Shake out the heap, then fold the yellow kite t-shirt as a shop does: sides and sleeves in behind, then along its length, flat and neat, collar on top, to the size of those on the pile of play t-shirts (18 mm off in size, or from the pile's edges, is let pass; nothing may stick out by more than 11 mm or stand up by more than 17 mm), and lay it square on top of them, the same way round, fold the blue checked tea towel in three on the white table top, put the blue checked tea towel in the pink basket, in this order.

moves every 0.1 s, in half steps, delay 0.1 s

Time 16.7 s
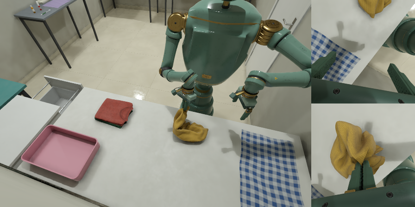C551 R537697397493596474446518582003e510681464 L607678379498600500497500600110e680621384

R490424490488516501500e441454447 L494498499499498518500
R490424490486516501500e427440442 L496498498499498518500
R489424488483514498500e439444455 L494496499499498518500
R489422486478514494500e462458469 L493494500498498517500
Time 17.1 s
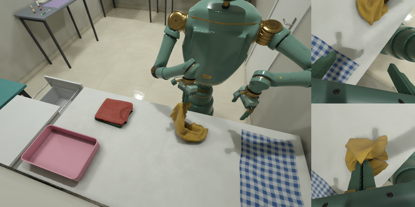C551 R535680394489593464455528585003e497670454 L605678378485599499496500600110e686623388

R491422484474514492500e472466476 L493494500498498517500
R489422486474516492500e473468477 L493494500499498518500
R489422486474516492500e477466475 L493492498499498518500
R490422483474516492500e479464475 L493492498499498518500
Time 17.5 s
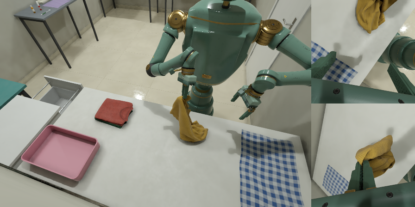C551 R533661390490584446469548582003e491662448 L604676378471596497494501600110e691624392

R490422483474514492500e481462477 L492492499500498517500
R488422484472514493500e482462476 L490490497499498516500
R488422484472514493500e485462476 L490490497498498517500
R487422482474516492500e485460476 L490490497499498518500
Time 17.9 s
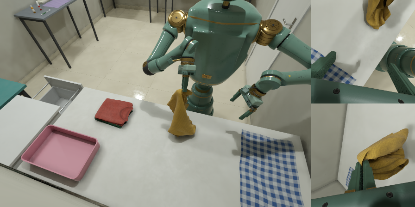C551 R531646387488574434479563574003e487653443 L602674378460592496492501600110e695625395

R487420482474516492500e489460478 L490488497499498518500
R488424484472514493500e487460480 L490488497499498518500
R485422484472514493500e486454481 L490486497498498517500
R485422484472516493500e489454481 L489486498498498517500
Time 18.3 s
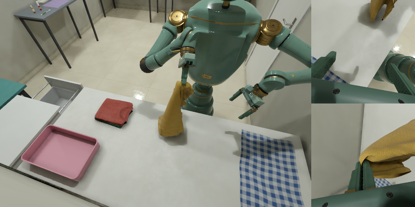C551 R528629383483560422491578562003e484644438 L600672377449586495491501600110e698625398

R485420484472516493500e494460482 L489486498499498518500
R487422482474514492500e501468482 L490486497499498518500
R487420482473514490500e504470482 L489484496499498518500
R484422482471516491500e507472482 L489484496499498518500
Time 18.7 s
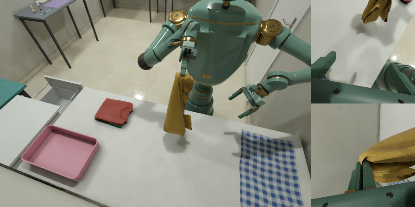C551 R525612379477545414502589546003e484635434 L597669376438578493489500599110e701625401

R482422483472516493500 L489486496498498517500
R484426485474514495500 L490484497498498517500
R491454492482508496500 L494490499
hold
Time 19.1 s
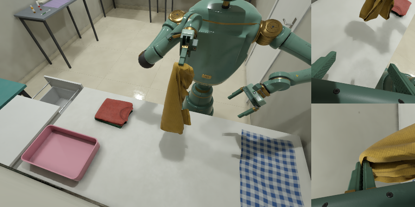C551 R521598376471531410510595530003e486631431 L595666375430571491488500599110e703625403

hold
hold
R501498502
hold
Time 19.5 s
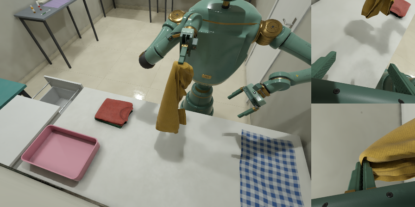C551 R521598376471531409510595529003e486631431 L595666375430571491488500599110e703625403

hold
hold
hold
hold
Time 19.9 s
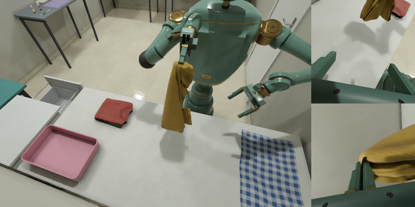C551 R521598376471531409510595529003e486631431 L595666375430571491488500599110e703625403

hold
hold
hold
hold
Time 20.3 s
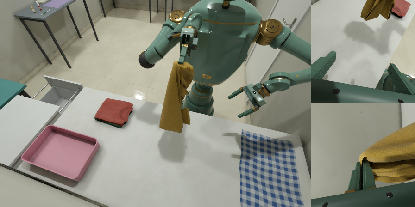C551 R521598376471531409510595529003e486631431 L595666375430571491488500599110e703625403

hold
hold
hold
hold
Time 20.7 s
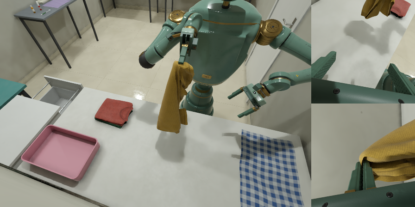C551 R521598376471531410510595529003e486631431 L595666375430571491488500599110e703625403

hold
hold
hold
hold
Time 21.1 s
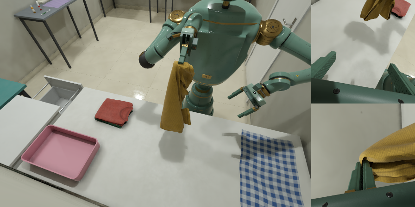C551 R521598376471531409510595529003e486631431 L595666375430571491488500599110e703625403

hold
hold
hold
hold
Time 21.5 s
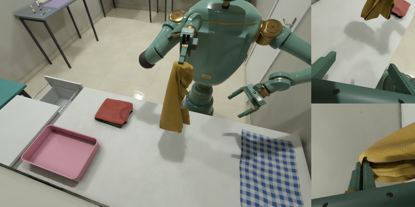C551 R521598376471531409510595529003e486631431 L595666375430571491488500599110e703625403

hold
hold
hold
hold
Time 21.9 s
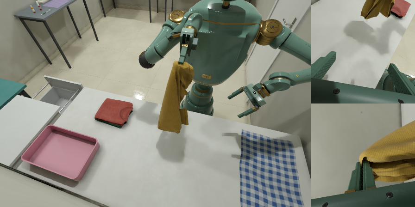C551 R521598376471531409510595529003e486631431 L595666375430571491488500599110e703625403

hold
hold
hold
hold
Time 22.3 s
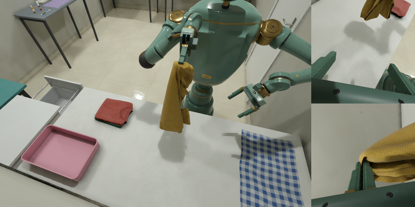C551 R521598376471531409510595529003e486631431 L595666375430571491488500599110e703625403

hold
hold
hold
hold
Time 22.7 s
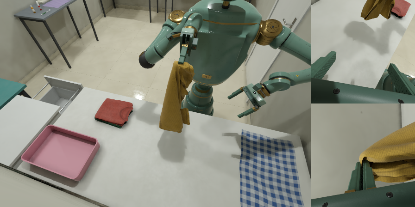C551 R521598376471531409510595529003e486631431 L595666375430571491488500599110e703625403

hold
hold
hold
R503524518502500499500
R508550534504500499500e462490526
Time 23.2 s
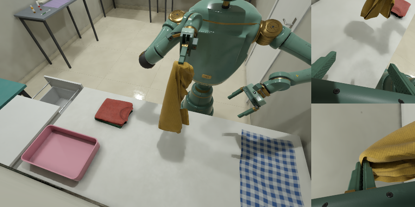C551 R522602378471532410510595530003e485632432 L595666375430571492488500599110e703625403

R506560538506500498500e458484531
R504558532506500498500e467496527
R506558525506500498500e483514520
R505552516506502498500
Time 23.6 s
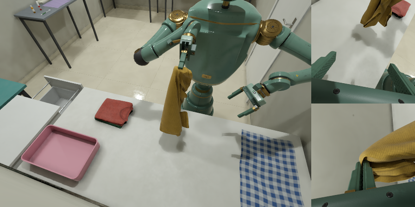C551 R523613384471534411511594533003e478631437 L595666375430571491488500599110e703625403

R503532508
R501510502502500499500
hold
hold
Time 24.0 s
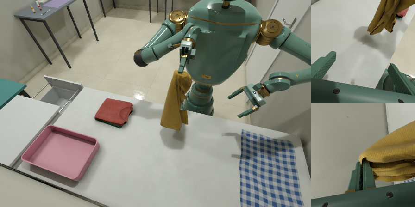C551 R523617385471537412512593535003e478634438 L595666375430571491488500599110e703625403

hold
hold
hold
hold
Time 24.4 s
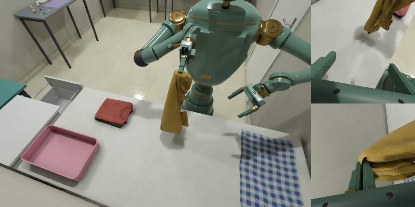C551 R523617385471537412512593535003e478634438 L595666375430571491488500599110e703625403

hold
hold
hold
hold
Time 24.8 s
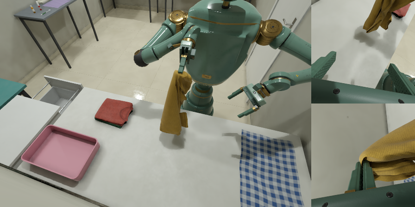C551 R523617385471537412512593535003e478634438 L595666375430571491488500599110e703625403

hold
hold
hold
hold
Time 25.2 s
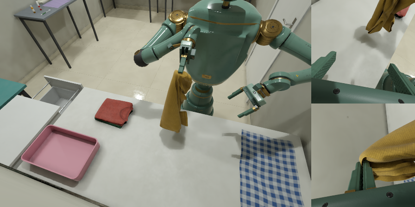C551 R523617385471537412512593535003e478634438 L595666375430571491488500599110e703625403

hold
hold
hold
hold
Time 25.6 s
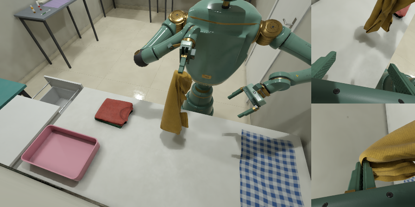C551 R523617385471537412512593535003e478634438 L595666375430571491488500599110e703625403

hold
hold
hold
hold
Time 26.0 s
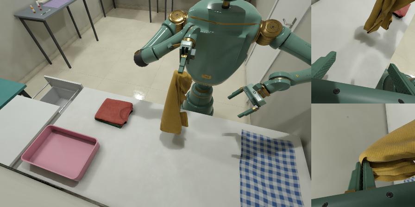C551 R523617385471537412512593535003e478634438 L595666375430571491488500599110e703625403

hold
hold
hold
hold
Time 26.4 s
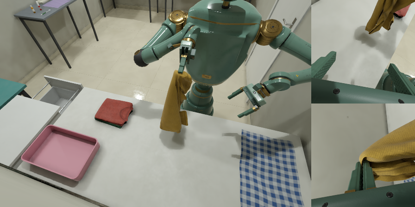C551 R523617385471537412512593535003e478634438 L595666375430571491488500599110e703625403

hold
hold
hold
hold
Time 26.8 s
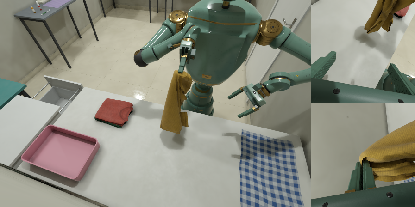C551 R523617385471537412512593535003e478634438 L595666375430571491488500599110e703625403

hold
hold
hold
hold
hold
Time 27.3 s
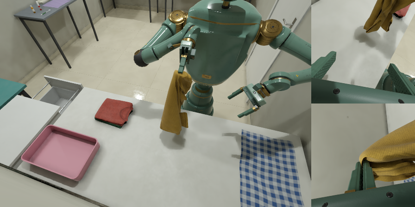C551 R523617385471537412512593535003e478634438 L595666375430571491488500599110e703625403

hold
hold
hold
hold
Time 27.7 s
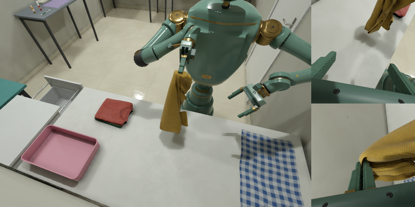C551 R523617385471537412512593535003e478634438 L595666375430571491488500599110e703625403

R503520500504500499500
R504542499510500497500
R506550498512500496500
R506548495511500494500
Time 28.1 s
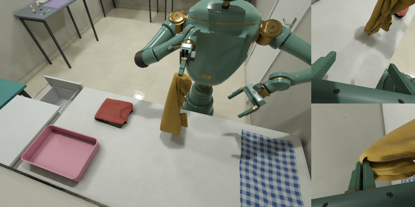C551 R524623384471541414513591539003e480639440 L595666375430571491488500599110e703625403

R504550492511500494500e515544514
R503550490510500497500e515544516
R503550490510500497500
R504550489509500496500
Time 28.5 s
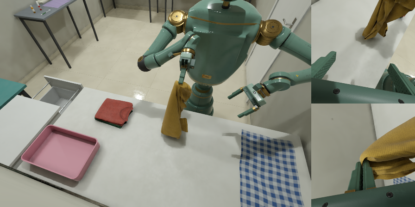C551 R525636382473550418515586548003e483649443 L595666375430571491488500599110e703625403

R501552484506500498500
R498550477e528558531
R496550471e528554534
R494550465499500498500e529548533
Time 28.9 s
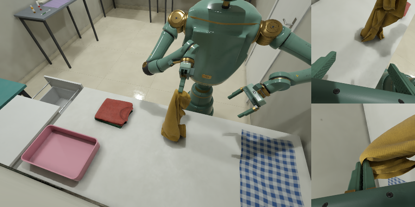C551 R525646378473553420516585551003e489662449 L595666375430571491488500599110e703625403

R493552460e528542531
R493554458e527536527
R493554458e525530524
R492552459497500500500e523526521
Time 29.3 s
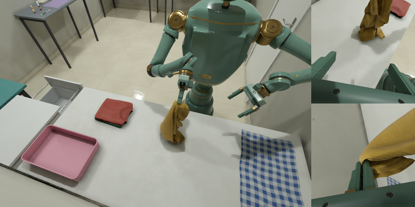C551 R523658369474553420516585551003e495670455 L595666375430571491488500599110e703625403

R492554456496500501500e522522516
R493556453e523518511
R493554453e522514506
R493554453497500500500e521510502
